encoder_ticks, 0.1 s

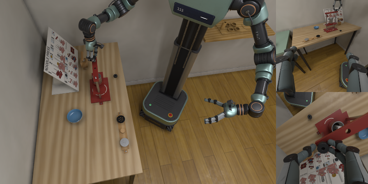R joints 12 42 92 43 -104 -12, 464 -465 271, 0 0 -100, 97 23 0, 30, tips 0 -25 146, 12 23 146, -12 23 147. L joints -7 43 83 111 -73 -13, 445 301 255, 29 -86 -41, -96 -27 -11, 126, tips 0 75 145, 12 -74 147, -12 -74 147. Torso joints 927. Base. Camera 1066 151 1152, -49 -23 -84, -49 87 5
2189,2529,3099,2533,865,1916,30,0,-25,146,12,23,146,-12,23,147,1974,2534,2987,3316,1219,1901,126,0,75,145,12,-74,147,-12,-74,147,927,0,0,2048

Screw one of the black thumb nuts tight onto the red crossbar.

2189,2533,3097,2537,865,1597,30,0,-25,146,12,23,146,-12,22,146,1974,2534,2988,3316,1220,1901,126,0,75,145,12,-74,147,-12,-74,147,927,0,0,2048
